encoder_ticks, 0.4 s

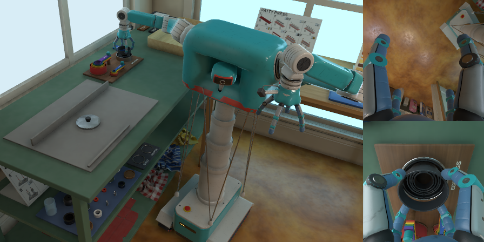R joints -58 48 68 73 72 -93 -123, -121 -777 80, 1 -1 -100, 57 82 0, 78, tips 0 -46 123, 45 0 123, 0 45 123, -45 0 123. L joints 88 80 -53 98 -72 113 -47, 422 370 367, 1 0 -100, 1 -100 0, 126, tips 0 73 123, 73 0 123, 0 -73 123, -73 0 123. Torso joints 477. Base. Camera 1371 576 987, -70 -42 -58, -56 83 7
1391,2593,2817,2881,2869,987,644,78,0,-46,123,45,0,123,0,45,123,-45,0,123,3047,2956,1442,3158,1230,3330,1517,126,0,73,123,73,0,123,0,-73,123,-73,0,123,477,0,0,2048

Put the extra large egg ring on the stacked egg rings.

1408,2589,2795,2865,2859,1002,637,63,0,-38,122,30,0,121,0,30,121,-30,0,121,3047,2957,1442,3158,1230,3330,1517,126,0,73,123,73,0,123,0,-73,123,-73,0,123,477,0,0,2048
